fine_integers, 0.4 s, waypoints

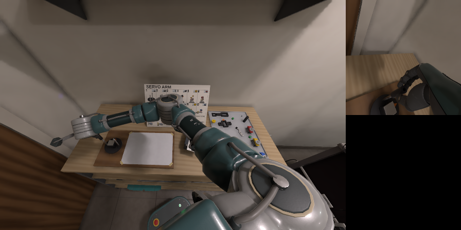R 592 162 162, 5 2 -100, 99 15 6, 10, tips 15 35 124, 24 60 125, 7 60 125, -10 43 57, -22 42 51. Base. Head -29 50. Camera 122 -39 702, 56 -31 -77, -49 -87 0
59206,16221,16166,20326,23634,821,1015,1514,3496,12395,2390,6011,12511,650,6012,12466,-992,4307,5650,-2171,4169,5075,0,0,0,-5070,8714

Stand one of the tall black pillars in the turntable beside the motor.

59120,16257,15564,20325,23633,824,0,1627,4170,12201,2296,5604,12391,662,5755,12382,-1000,4312,5660,-2111,4120,5150,-3,1,0,-5058,8721
